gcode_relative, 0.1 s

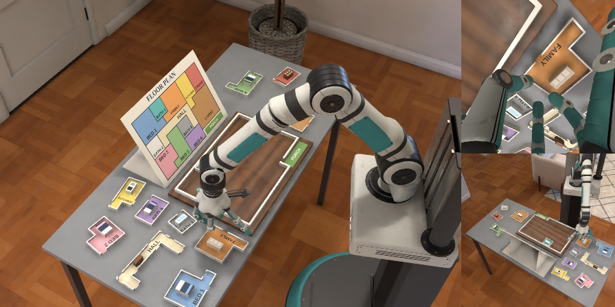R 573 103 84, 0 -1 -100, 59 81 0, 34, tips 0 -25 147, 113 -37 129, 15 20 146, -15 20 146, -113 -37 129. Base. Camera 359 1071 1505, 11 -66 -75, -99 -17 0

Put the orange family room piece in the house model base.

G91 G1 X-3.9 Y13.4 Z-0.1 A0.0 B0.0 C3.9 S33.6
